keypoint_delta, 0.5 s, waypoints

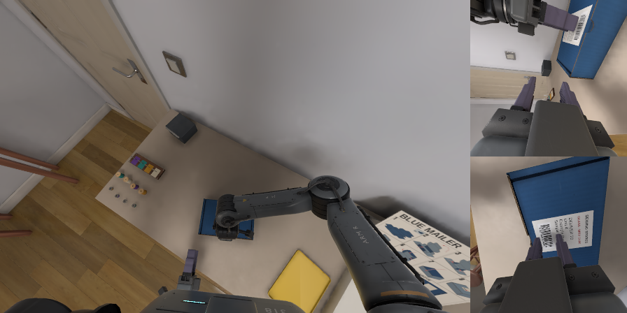R -36 824 -10, -5 100 0, 10 0 100, 30. L -166 779 -108, 9 17 98, -2 99 -17, 50. Base. Head 5 69. Camera 1800, 0 93 36, 100 0 0

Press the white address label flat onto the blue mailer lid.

R492521501512499498512499498 L499500500500500500500500500 B500500500 E501500
